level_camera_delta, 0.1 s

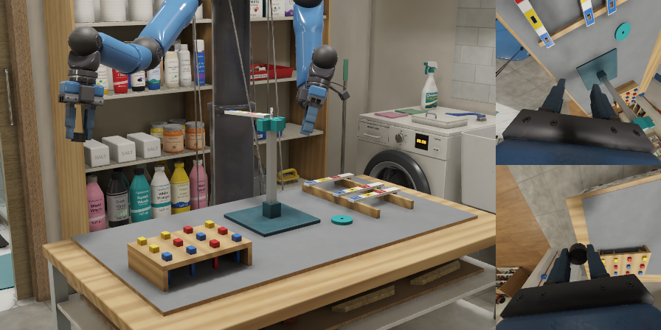R -406 330 1536, -7 97 -25, 83 20 52, 33. L 172 393 1889, -25 91 -33, 5 -33 -94, 48. Base. Camera 612, 0 26 97, 100 0 0

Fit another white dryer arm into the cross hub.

R500500500500500500488 L527535531511483515500 B500500500
